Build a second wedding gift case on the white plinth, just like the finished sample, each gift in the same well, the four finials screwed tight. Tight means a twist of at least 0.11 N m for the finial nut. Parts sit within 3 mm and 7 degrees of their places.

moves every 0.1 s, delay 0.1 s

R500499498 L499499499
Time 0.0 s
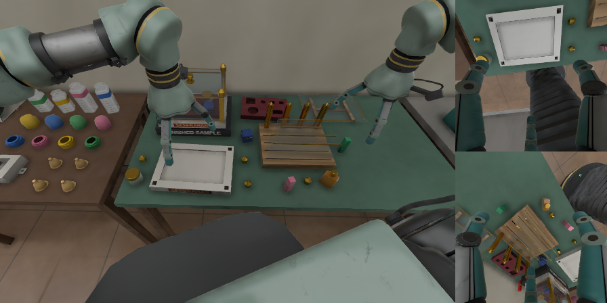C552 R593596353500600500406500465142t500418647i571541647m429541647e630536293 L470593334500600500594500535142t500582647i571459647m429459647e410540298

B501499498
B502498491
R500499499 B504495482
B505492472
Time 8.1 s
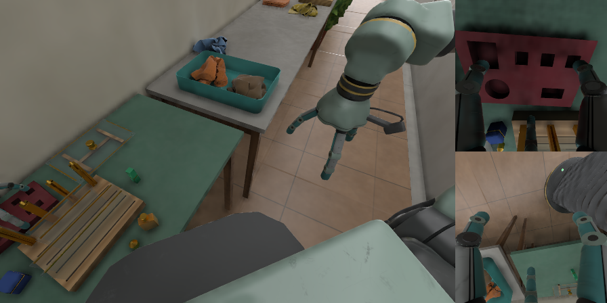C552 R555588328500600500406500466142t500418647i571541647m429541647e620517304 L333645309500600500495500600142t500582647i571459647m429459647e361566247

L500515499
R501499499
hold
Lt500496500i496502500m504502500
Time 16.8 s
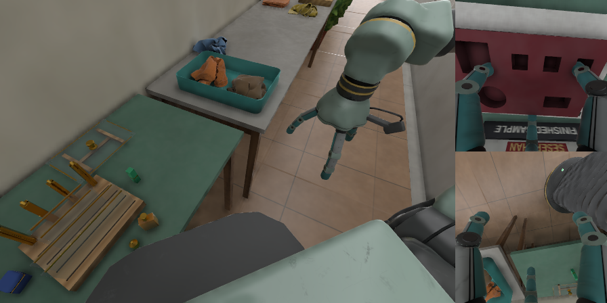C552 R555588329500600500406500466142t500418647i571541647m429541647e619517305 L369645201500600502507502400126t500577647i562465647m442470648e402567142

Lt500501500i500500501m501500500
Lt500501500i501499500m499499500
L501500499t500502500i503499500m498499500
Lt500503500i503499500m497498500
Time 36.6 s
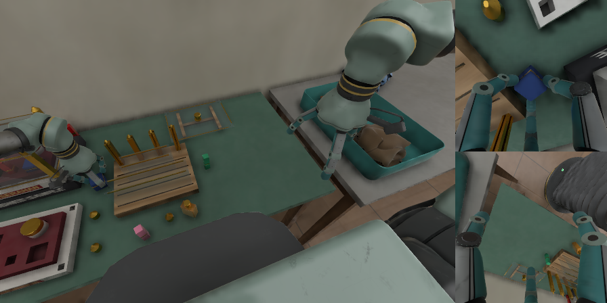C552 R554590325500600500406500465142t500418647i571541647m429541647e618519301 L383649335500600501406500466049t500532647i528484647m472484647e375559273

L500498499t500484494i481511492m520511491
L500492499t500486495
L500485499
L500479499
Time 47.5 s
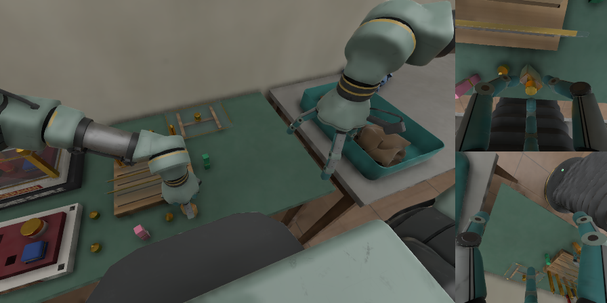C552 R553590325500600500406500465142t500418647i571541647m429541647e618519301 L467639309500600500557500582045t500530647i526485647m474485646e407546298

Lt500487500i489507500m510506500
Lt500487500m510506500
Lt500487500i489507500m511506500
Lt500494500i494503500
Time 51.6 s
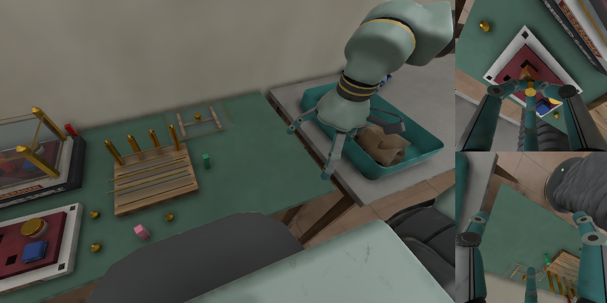C551 R555592327500600500406500466142t500418647i571541647m429541647e620521303 L336626287500600500497500600014t500513646i513492647m486492646e356547223

hold
hold
hold
hold
hold
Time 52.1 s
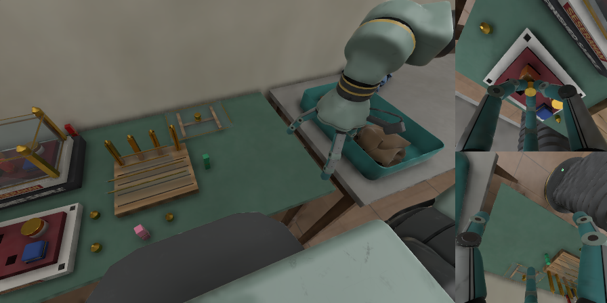C551 R555592327500600500406500466142t500418647i571541647m429541647e620521303 L335628287500600500496500600014t500513646i513492647m486492646e355548223

L501498500
L502498500
hold
hold
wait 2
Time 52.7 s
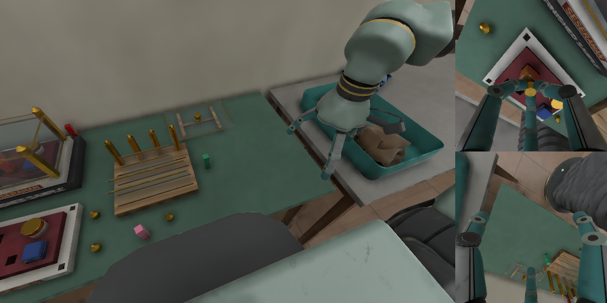C551 R555592327500600500406500466142t500418647i571541647m429541647e620521303 L335628287500600500496500600014t500513646i513492647m486492646e355548223

L501501499
L501503499500499499500
L501504499
L500504499
L500504499
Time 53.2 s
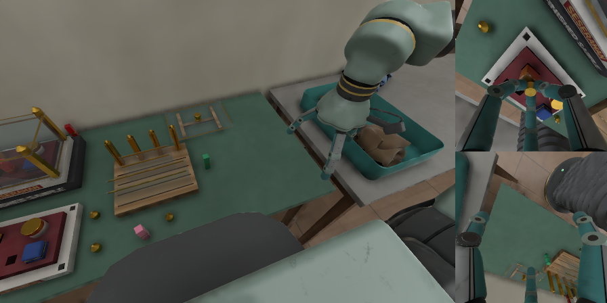C551 R555592327500600500406500466142t500418647i571541647m429541647e620521303 L335629287501600500496500600014t500513646i513492647m486492646e355549224

L501504499
L501503499
hold
hold
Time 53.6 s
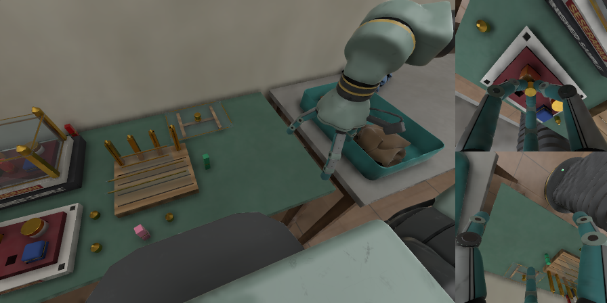C551 R555592327500600500406500466142t500418647i571541647m429541647e620521303 L335631287501600500495500600014t500513646i513492647m486492646e356549224

hold
L501503499
L501507499
L501510499
L500509499i482513488m519510489
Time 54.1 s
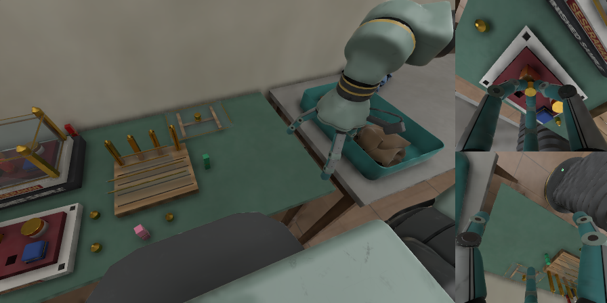C551 R555592327500600500406500466142t500418647i571541647m429541647e620521303 L335632287501600500496500600014t500513646i513492647m486492646e355550224

L500506499
Lt500489495i486510492m515508492
Lt500496499i495503498m505503498
Lt500501500i500499500m499500500
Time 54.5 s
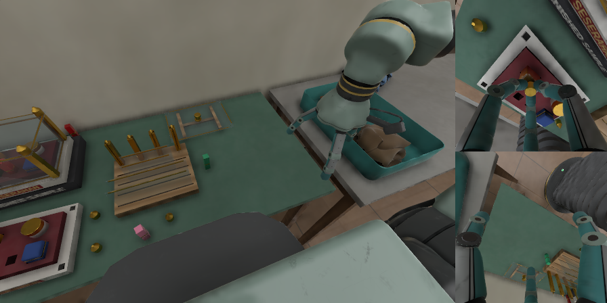C551 R555592327500600500406500466142t500418647i571541647m429541647e620521303 L335634287501600500495500600015t500514647i513492647m486492646e355551225

Lt500502500i502499500m498499500
Lt500503499i503498499m497499499
Lt500504499i503498499m497498499
Lt500506500i505497500m495497500
Li504498500
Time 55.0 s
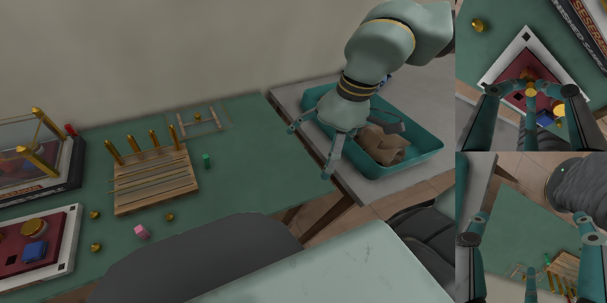C551 R555592327500600500406500466142t500418647i571541647m429541647e620521303 L335634287501600500495500600021t500517646i516490646m483490646e355551225

Lm499499500
Li501500500m500500501
Lm501501500
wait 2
L501492499
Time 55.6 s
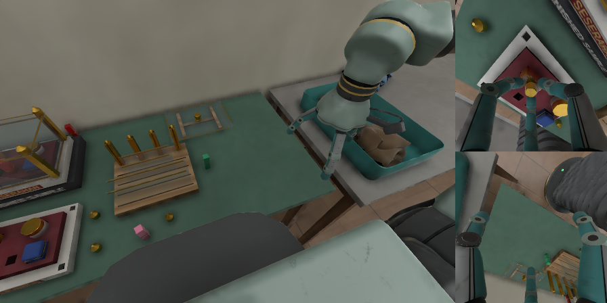C551 R555592327500600500406500466142t500418647i571541647m429541647e620521303 L335634287501600500495500600029t500522647i520489647m481489646e355551225

L501483500t500504500i503498500m497498500
L507472502500499500500t500511500i509495500m491495500
L516467507500497500500
L533471515500493500500m493496500
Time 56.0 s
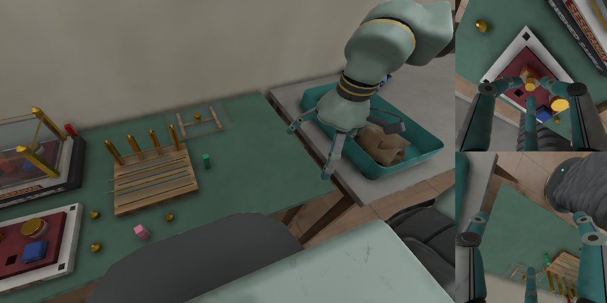C551 R555592327500600500406500466142t500418647i571541647m429541647e620521303 L336629288501600500495500600040t500528647i524486647m476486646e356549224

L549480523500489500500e502488513
L564489530500485500500e503489524
L574494534500483500500
L579495537500482500500
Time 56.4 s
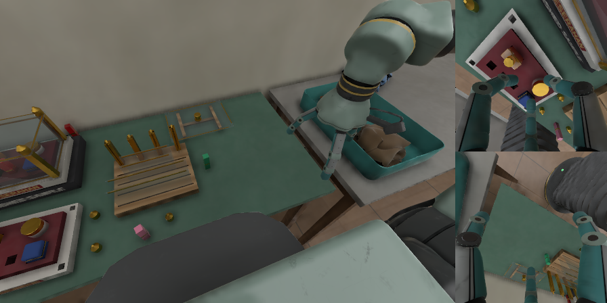C552 R554590325500600500406500465142t500418647i571541647m429541647e618519301 L349621291500600500483500598050t500533647i528484647m471484646e355544223

L582496538500482500500
L582497538500481500500
L583497538500481500500
L583497538500481499500
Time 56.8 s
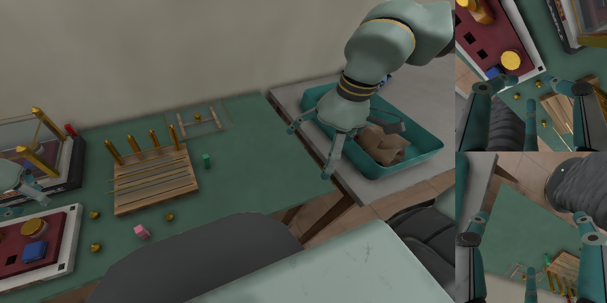C551 R555592327500600500406500466142t500418647i571541647m429541647e620521303 L375622307500600500464500593050t500533647i528484647m471484646e358544240

L583497538500481499500
L583497538500481499500e531499565
L583497538501481500500
L583497538501481500500
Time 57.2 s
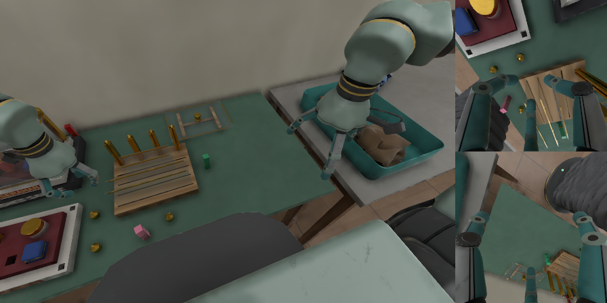C552 R554590325500600500406500465142t500418647i571541647m429541647e618519301 L399619316500600500446500584050t500533647i528484647m471484646e364542255

L582498538501481500500
L582498538500481499500
L582499538500481499500
L582499538500481499500
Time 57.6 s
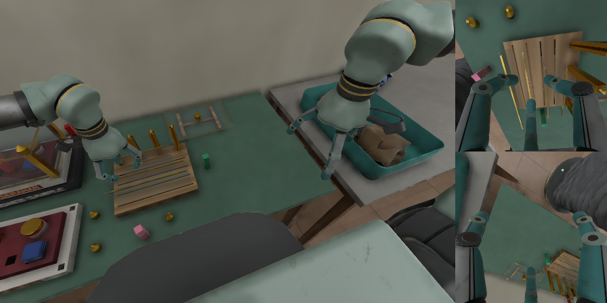C552 R553590325500600500406500465142t500418647i571541647m429541647e618519301 L425619329500600500430500571050t500533647i528484647m471484646e377543275

L583499538501481500500
L582499538501482500500
L579500536501482500500
L569504532501485500500
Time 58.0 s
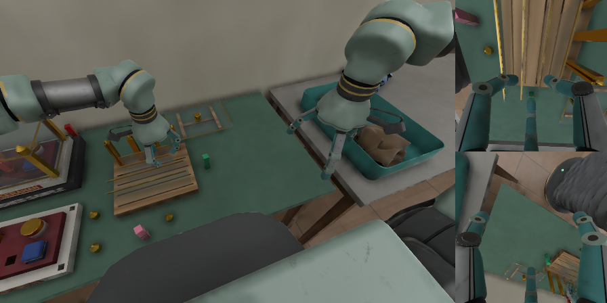C552 R554590325500600500406500465142t500418647i571541647m429541647e618519301 L450619341500600500417500556050t500533647i528484647m471484646e397545292

L559511526501487500500
L550522522501489500500
L543530519501490499500
L534530515501492499500
